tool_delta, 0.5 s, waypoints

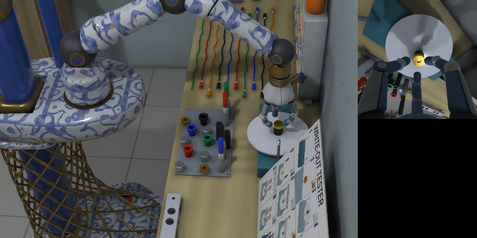R 207 1191 1250, 0 100 0, 5 0 -100, 36, tips 0 -26 147, 22 13 147, -23 13 146. Base. Camera 1302, -5 68 73, 100 7 0

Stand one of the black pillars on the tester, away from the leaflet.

R387467494499499437499t500500500i500500500m501500500
